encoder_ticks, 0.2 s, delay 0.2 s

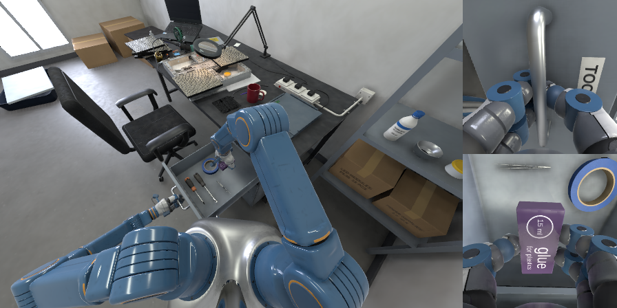R joints -35 70 -12 88 -23 31 2, 478 76 192, 10 -5 -99, 67 74 3, 35, tips 0 -31 115, 15 27 117, -15 27 117. L joints 108 89 41 96 6 44 31, 291 312 84, 68 -69 -24, 17 -17 97, 0, tips 0 8 114, 15 -6 118, -15 -6 118. Torso joints 72. Camera 52 7 901, 56 5 -83, 9 -100 0
1653,2846,1914,3051,1785,2395,2072,35,0,-31,115,15,27,117,-15,27,117,3273,3058,2514,3135,2114,2543,2404,0,0,8,114,15,-6,118,-15,-6,118,72

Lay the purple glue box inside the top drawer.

1679,2961,1893,2996,1790,2330,2105,20,0,-24,113,15,21,114,-15,22,115,3275,3054,2515,3141,2114,2541,2404,0,0,-1,107,14,8,110,-15,9,108,72
